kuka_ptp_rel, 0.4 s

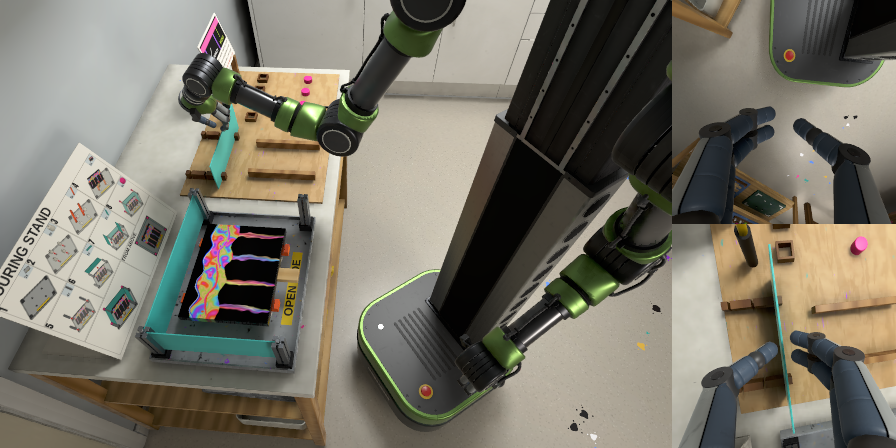R joints 48 18 91 -10 -72 161, 394 -677 944, -30 -20 -93, -78 62 11, 14, tips 0 -16 145, 12 15 147, -12 15 147. L joints 1 -31 94 -1 -100 -1, 147 223 673, 5 0 -100, -100 0 -5, 20, tips 0 19 145, 12 -18 146, -12 -18 146. Torso joints 687. Base. Camera 564 298 1748, -28 -50 -82, -86 52 -2

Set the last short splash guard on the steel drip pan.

R: PTP_REL {A1 0.02, A2 -0.63, A3 -2.73, A4 -0.19, A5 3.30, A6 0.58}
R: GRIP(13.6)
L: GRIP(19.9)
